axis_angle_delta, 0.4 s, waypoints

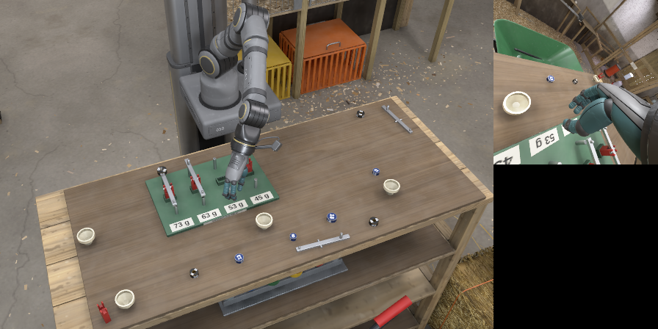R 564 -131 122, -2 0 -100, 59 -80 -1, 21, tips 13 24 104, 20 58 106, 5 57 105. Base. Camera 1423 -440 1160, -65 26 -72, 37 93 -1

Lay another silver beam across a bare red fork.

position: 11.2 9.5 -1.4; rotation: 0.01 -0.02 1.00 32.0; gripper: 2.4; thumb: -0.1 -0.3 0.1; index: 0.1 0.0 0.0; middle: 0.0 0.0 0.1
base: 0.0 0.0 0.0
